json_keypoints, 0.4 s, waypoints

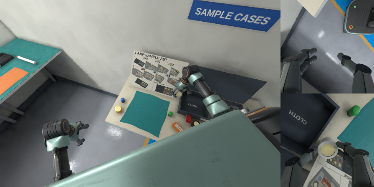R 440 -450 106, 0 1 -100, 1 100 1, 44, tips 0 -31 145, 12 30 146, -12 31 146. L 381 247 126, 15 0 -99, -99 0 -15, 53, tips 0 36 146, 12 -35 146, -12 -35 146. Base. Head -20 57. Camera 118 -25 808, 51 -19 -84, -34 -94 0
{"right": {"points": [440.8, -450.3, 225.9, 440.1, -481.6, 105.7, 440.8, -417.6, 106.0], "thumb": [0.0, -30.7, 145.3], "index": [11.5, 29.9, 146.2], "middle": [-11.5, 30.8, 146.5]}, "left": {"points": [363.0, 247.1, 244.3, 345.1, 247.3, 120.1, 417.6, 247.3, 131.4], "thumb": [0.0, 35.6, 145.6], "index": [11.5, -34.9, 146.5], "middle": [-11.5, -34.9, 146.5]}, "base": [0.0, 0.0, 0.000], "head": [-0.350, 0.998]}

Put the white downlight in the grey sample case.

{"right": {"points": [357.5, -593.6, 226.0, 358.8, -618.3, 106.1, 356.6, -568.9, 106.0], "thumb": [0.0, -15.4, 141.2], "index": [11.5, 17.4, 143.3], "middle": [-11.5, 17.2, 143.6]}, "left": {"points": [363.1, 246.9, 244.5, 344.8, 247.0, 120.3, 418.0, 247.1, 131.5], "thumb": [0.0, 35.9, 145.7], "index": [11.5, -35.3, 146.5], "middle": [-11.5, -35.3, 146.5]}}
